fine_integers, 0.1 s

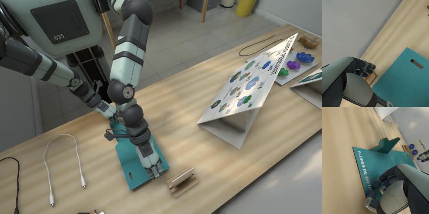R 368 12 1, 1 1 -100, 84 55 2, 0, tips 15 31 90, 15 48 92, 6 36 62, -8 34 56. L 647 60 67, -4 1 -100, -100 2 4, 81, tips 13 10 103, 18 -89 104, 3 -89 105, -11 -90 102. Base. Camera 805 54 608, -52 24 -82, 47 88 -5
36798,1207,51,14892,27578,230,0,1487,3109,9037,1532,4785,9179,570,3623,6193,-845,3399,5570,64665,5994,6659,21901,-22249,-528,8060,1272,1022,10334,1770,-8908,10423,322,-8875,10516,-1090,-8960,10200,0,0,0

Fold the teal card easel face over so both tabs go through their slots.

36764,1049,-640,14878,27579,44,391,1503,3120,9031,1237,5964,9864,567,3622,6202,-845,3425,5532,64899,6599,3965,21932,-22256,-463,8060,1277,1025,10344,1775,-8897,10435,328,-8918,10487,-1085,-8978,10195,7,1,-1
